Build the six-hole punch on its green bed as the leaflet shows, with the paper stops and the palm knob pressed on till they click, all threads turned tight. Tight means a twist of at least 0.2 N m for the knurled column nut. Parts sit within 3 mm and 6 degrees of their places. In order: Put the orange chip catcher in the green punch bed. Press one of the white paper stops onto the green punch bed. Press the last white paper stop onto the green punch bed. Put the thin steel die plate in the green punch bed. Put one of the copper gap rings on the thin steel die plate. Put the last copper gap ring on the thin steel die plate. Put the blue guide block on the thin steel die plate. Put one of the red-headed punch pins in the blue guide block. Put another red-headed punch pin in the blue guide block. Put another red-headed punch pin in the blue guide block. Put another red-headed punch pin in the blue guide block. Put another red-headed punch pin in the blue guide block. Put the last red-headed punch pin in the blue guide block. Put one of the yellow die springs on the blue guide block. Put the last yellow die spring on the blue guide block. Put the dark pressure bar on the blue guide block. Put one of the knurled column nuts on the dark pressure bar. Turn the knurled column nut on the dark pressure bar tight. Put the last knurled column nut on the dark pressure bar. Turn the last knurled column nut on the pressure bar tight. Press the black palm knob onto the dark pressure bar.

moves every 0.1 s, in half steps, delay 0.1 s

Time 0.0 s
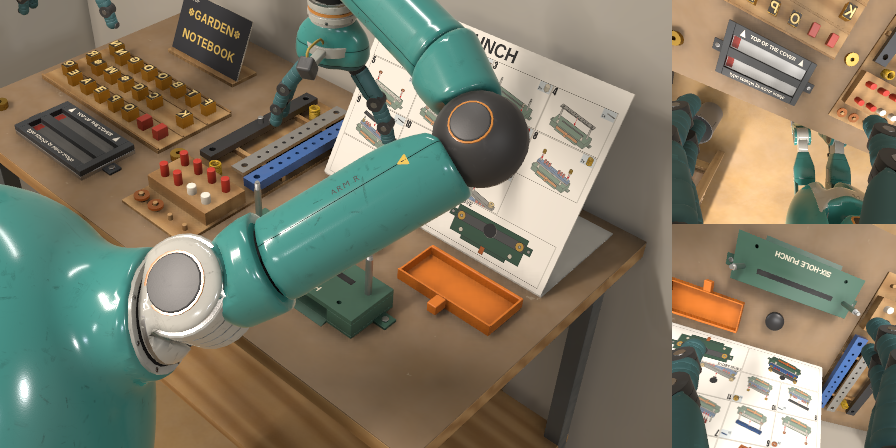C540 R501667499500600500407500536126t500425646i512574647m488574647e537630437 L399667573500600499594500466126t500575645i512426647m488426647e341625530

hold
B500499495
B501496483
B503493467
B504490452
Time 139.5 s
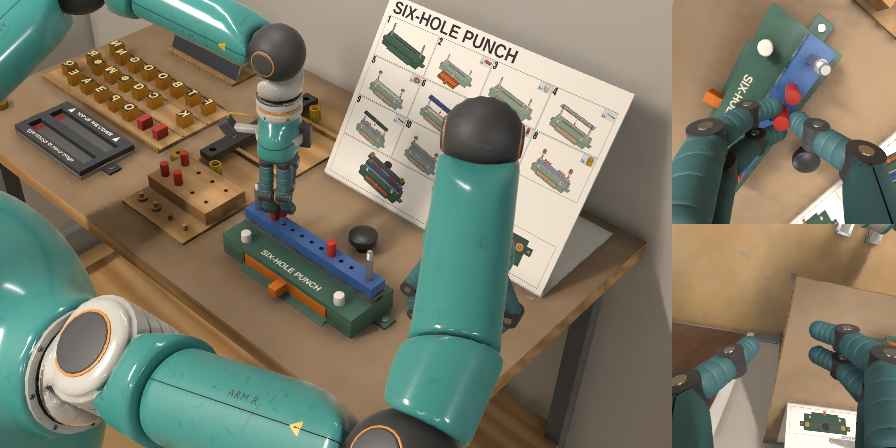C540 R535677420500600499413500550040t500471646i512528646m488528646e515649355 L483705507500600500522500598001t500512645i512491647m488496647e415637538

L500498500
hold
hold
hold
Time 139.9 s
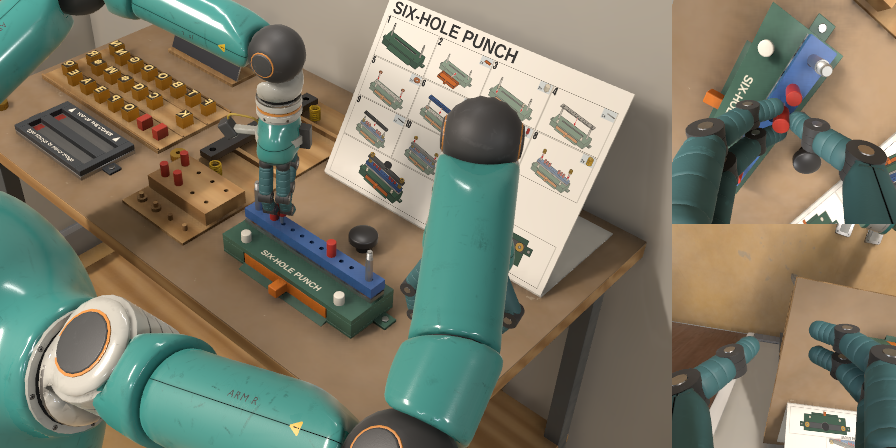C540 R535677420500600499413500550040t500471646i512528646m488528646e515649355 L483705507500600500522500598001t500512645i512491646m488496647e415637538

L500500500
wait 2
L500494500
L500492500t500495498m500501499
hold
L500498500
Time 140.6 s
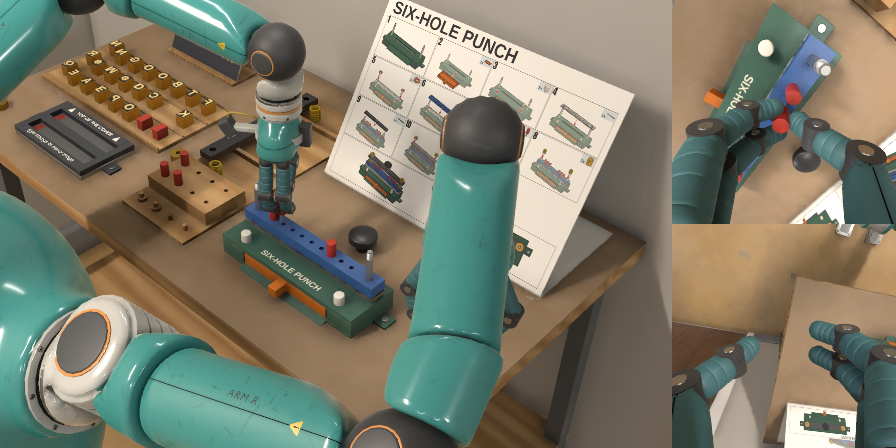C540 R535677420500600499413500550040t500471646i512528646m488528646e515649355 L483705507500600500522500598001t500512645i512491646m488496647e415636538

hold
hold
hold
L499500502497500493500
L497502500495500489500
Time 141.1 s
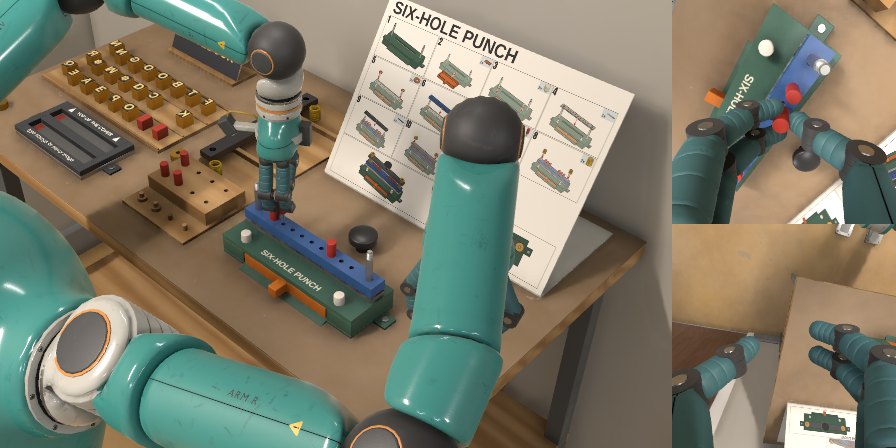C540 R535677420500600499413500550040t500471646i512528646m488528646e515649355 L483704507500600500522500598001t500512645i512491646m488496646e415636538

L497508500
L500510500500500497500
L500512500
L500512500
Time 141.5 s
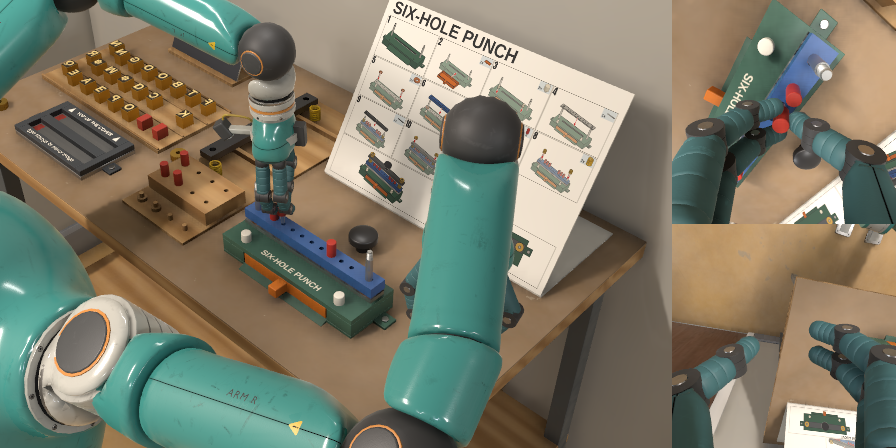C540 R535677420500600499413500550040t500471646i512528646m488528646e515649355 L482706508505600498522501598001t500512645i512491646m488496646e413637540

L500512500
L501510498
L500510500
L500508500
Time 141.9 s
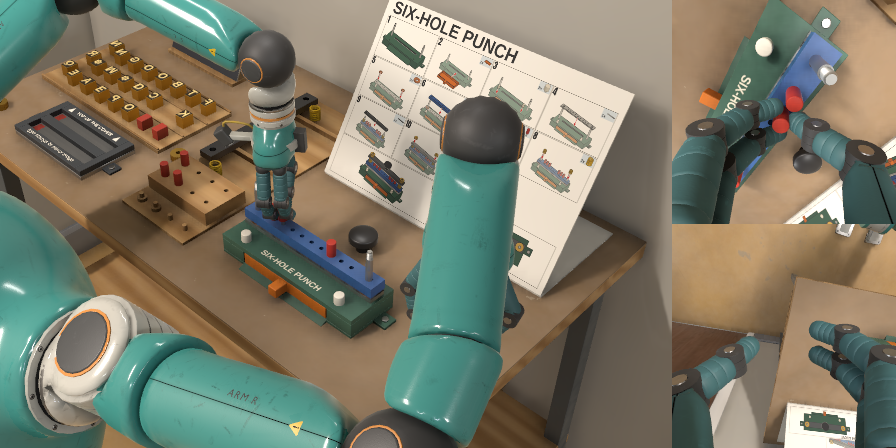C540 R535677420500600499413500550040t500471646i512528646m488528646e515649355 L483708507505600498522501598001t500512645i512491646m488496646e413638540

hold
hold
hold
Lt500497499i500503499
Lt500499500i500501500m500501500
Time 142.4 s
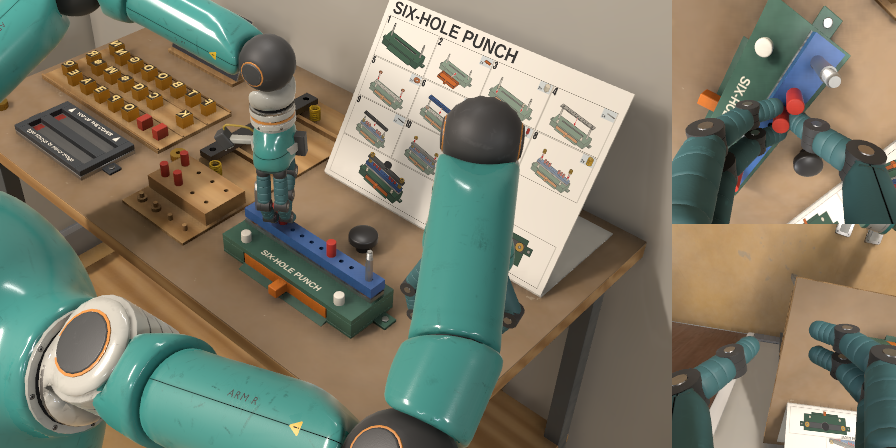C540 R535677420500600499413500550040t500471646i512528646m488528646e515649355 L483709507505600498522501598001t500512645i512491646m488496646e413639540

Lt500501500i500499500m500499500
Lt500503500i500497500m500497500
Lt500504500i500496500m500495500
Lt500506500i500494500m500490500
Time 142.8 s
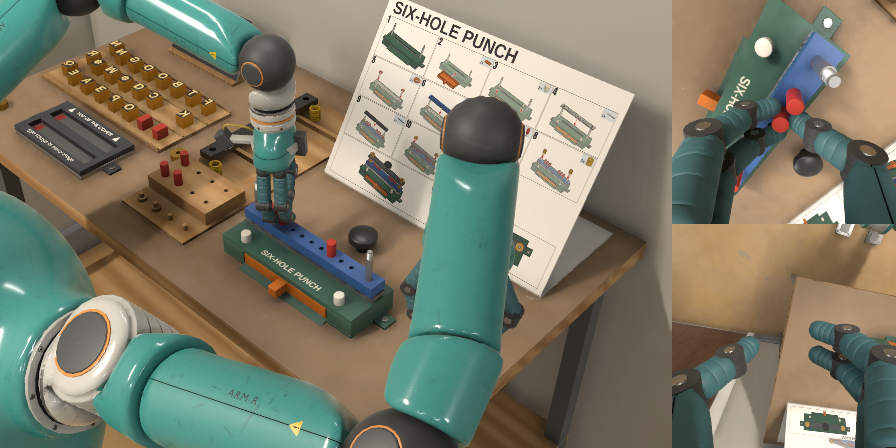C540 R535677420500600499413500550040t500471646i512528646m488528646e515649355 L483709507505600498522501598005t500514646i512489647m488494646e413639540

Lt500508500i500490500m500483500
Lt500506500i500492500m500487500
Li500495500m500492500
Lt500501500i500499500m500498500
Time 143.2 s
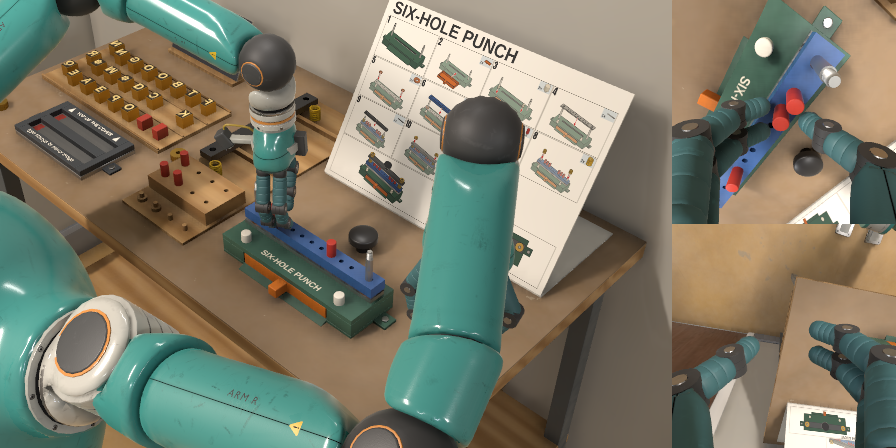C540 R535677420500600499413500550040t500471646i512528646m488528646e515649355 L483709507505600498522501598024t500521646i512480647m488480646e413639540

L500496500
L500486500
L496468502
L486450510
